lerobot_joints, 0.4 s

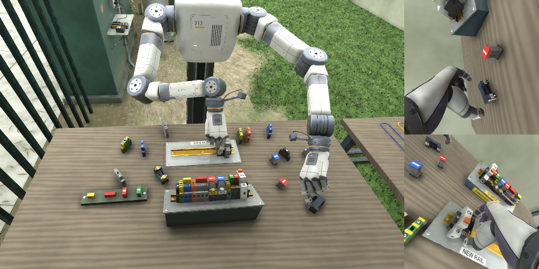R joints 56 14 -61 96 24 -93 60, 589 -2 43, 0 0 -100, 100 1 0, 34, tips 14 14 124, 15 81 125, 6 45 63, -10 43 56, -22 41 51. L joints 80 32 -89 51 75 -26 -44, 830 286 60, 58 39 -72, -56 83 -1, 54, tips 15 1 124, 15 -93 125, 6 -44 74, -10 -40 66, -22 -39 60. Torso joints 665. Base. Camera 1140 -158 693, -68 11 -72, 10 99 5
{"right_j1.pos": 56.0, "right_j2.pos": 14.4, "right_j3.pos": -60.6, "right_j4.pos": 96.5, "right_j5.pos": 23.7, "right_j6.pos": -92.8, "right_j7.pos": 60.1, "right_grip.pos": 35, "right_thumb_x.pos": 14.4, "right_thumb_y.pos": 14.1, "right_thumb_z.pos": 124.2, "right_index_x.pos": 14.7, "right_index_y.pos": 81.2, "right_index_z.pos": 125.3, "right_middle_x.pos": 6.3, "right_middle_y.pos": 45.1, "right_middle_z.pos": 62.7, "right_ring_x.pos": -10.1, "right_ring_y.pos": 43.3, "right_ring_z.pos": 55.8, "right_little_x.pos": -21.9, "right_little_y.pos": 41.4, "right_little_z.pos": 50.7, "left_j1.pos": 79.6, "left_j2.pos": 32.2, "left_j3.pos": -89.2, "left_j4.pos": 51.2, "left_j5.pos": 75.0, "left_j6.pos": -26.2, "left_j7.pos": -44.4, "left_grip.pos": 56, "left_thumb_x.pos": 15.4, "left_thumb_y.pos": 0.7, "left_thumb_z.pos": 124.0, "left_index_x.pos": 15.5, "left_index_y.pos": -93.4, "left_index_z.pos": 124.9, "left_middle_x.pos": 6.0, "left_middle_y.pos": -43.6, "left_middle_z.pos": 74.3, "left_ring_x.pos": -9.6, "left_ring_y.pos": -40.4, "left_ring_z.pos": 66.4, "left_little_x.pos": -21.6, "left_little_y.pos": -38.9, "left_little_z.pos": 59.7, "t1.pos": 665.1, "forward.pos": 0.0, "left.pos": 0.0, "turn_left.pos": 0.0}

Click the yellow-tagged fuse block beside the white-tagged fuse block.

{"right_j1.pos": 55.7, "right_j2.pos": 14.4, "right_j3.pos": -60.8, "right_j4.pos": 96.2, "right_j5.pos": 23.4, "right_j6.pos": -92.3, "right_j7.pos": 60.1, "right_grip.pos": 19, "right_thumb_x.pos": 18.4, "right_thumb_y.pos": 56.2, "right_thumb_z.pos": 111.2, "right_index_x.pos": 19.8, "right_index_y.pos": 39.7, "right_index_z.pos": 112.3, "right_middle_x.pos": 6.3, "right_middle_y.pos": 44.3, "right_middle_z.pos": 63.1, "right_ring_x.pos": -10.3, "right_ring_y.pos": 43.6, "right_ring_z.pos": 55.6, "right_little_x.pos": -21.5, "right_little_y.pos": 41.4, "right_little_z.pos": 50.7, "left_j1.pos": 79.6, "left_j2.pos": 32.0, "left_j3.pos": -89.2, "left_j4.pos": 50.9, "left_j5.pos": 75.2, "left_j6.pos": -26.2, "left_j7.pos": -44.7, "left_grip.pos": 56, "left_thumb_x.pos": 15.3, "left_thumb_y.pos": 0.8, "left_thumb_z.pos": 123.9, "left_index_x.pos": 15.5, "left_index_y.pos": -93.5, "left_index_z.pos": 124.9, "left_middle_x.pos": 6.0, "left_middle_y.pos": -43.7, "left_middle_z.pos": 74.4, "left_ring_x.pos": -9.6, "left_ring_y.pos": -40.5, "left_ring_z.pos": 66.5, "left_little_x.pos": -21.5, "left_little_y.pos": -38.8, "left_little_z.pos": 59.7, "t1.pos": 665.0, "forward.pos": 0.0, "left.pos": -0.2, "turn_left.pos": 0.0}
